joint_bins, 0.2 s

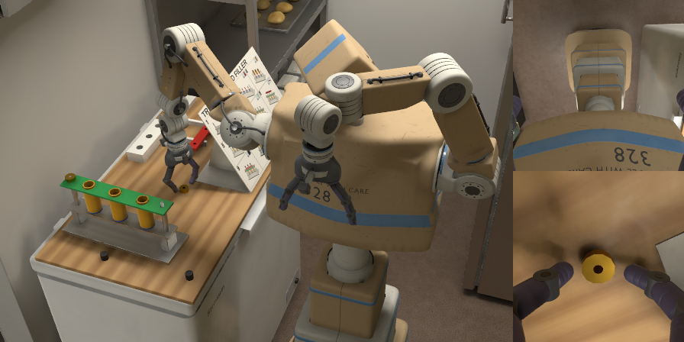R joints 42 137 -131 117 -9 6 -89, -121 -564 44, 0 0 -100, -86 51 0, 42, tips 0 -29 146, 0 29 147. L joints 167 -14 -126 77 -28 83 -63, 283 -10 434, 0 0 -100, 0 -100 0, 126, tips 0 75 146, 0 -74 147. Torso joints 543. Base. Camera 1290 297 1390, -72 -31 -63, -36 93 -5

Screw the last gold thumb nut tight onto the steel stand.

134 124 122 125 130 126 127 85 128 128 128 128 128 128 128 128 128 128 128 128 128 255 128 128 128 128 128 128 128 128 128 128
